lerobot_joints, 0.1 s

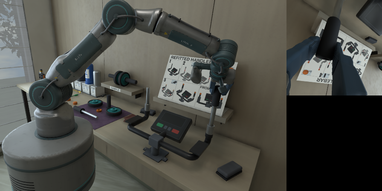R joints 80 39 72 48 66 -97, 321 -652 355, 69 -3 -72, 5 100 0, 34. Torso joints 283. Base. Camera -511 -549 579, 91 26 -32, 29 -96 4
{"j1.pos": 79.6, "j2.pos": 39.3, "j3.pos": 72.1, "j4.pos": 48.0, "j5.pos": 65.7, "j6.pos": -96.6, "grip.pos": 37, "t1.pos": 282.8, "forward.pos": 0.0, "left.pos": 0.0, "turn_left.pos": 0.0}

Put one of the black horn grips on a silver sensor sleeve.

{"j1.pos": 79.6, "j2.pos": 39.6, "j3.pos": 72.2, "j4.pos": 48.0, "j5.pos": 65.5, "j6.pos": -96.8, "grip.pos": 26, "t1.pos": 282.7, "forward.pos": -0.1, "left.pos": 0.0, "turn_left.pos": 0.0}
